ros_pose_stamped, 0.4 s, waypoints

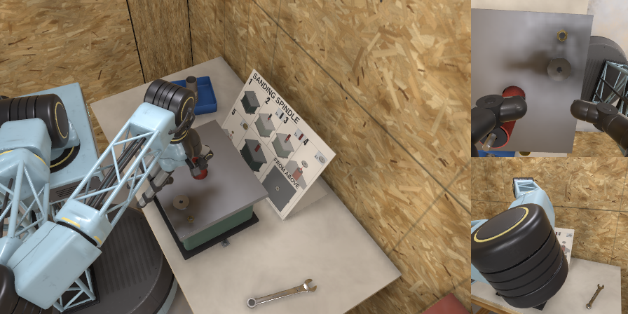R 365 -199 305, 0 0 -100, -99 -14 0, 47, tips 0 -37 158, 30 122 159, 0 34 160, -30 124 157. Camera 265 -768 1183, 23 53 -81, 93 -37 2
pose: {position: {x: 0.3645, y: -0.1993, z: 0.3052}, orientation: {x: -0.755, y: 0.656, z: 0.001, w: 0.001}}
gripper: {position: 0.0473}
thumb: {thumb_x: 0.0000, thumb_y: -0.0370, thumb_z: 0.1580}
index: {index_x: 0.0303, index_y: 0.1223, index_z: 0.1592}
middle: {middle_x: 0.0000, middle_y: 0.0337, middle_z: 0.1600}
ring: {ring_x: -0.0303, ring_y: 0.1243, ring_z: 0.1572}

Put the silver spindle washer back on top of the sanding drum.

pose: {position: {x: 0.3485, y: -0.2143, z: 0.2348}, orientation: {x: -0.755, y: 0.656, z: 0.002, w: -0.003}}
gripper: {position: 0.0481}
thumb: {thumb_x: 0.0000, thumb_y: -0.0367, thumb_z: 0.1579}
index: {index_x: 0.0303, index_y: 0.1261, index_z: 0.1554}
middle: {middle_x: 0.0000, middle_y: 0.0338, middle_z: 0.1597}
ring: {ring_x: -0.0303, ring_y: 0.1238, ring_z: 0.1579}
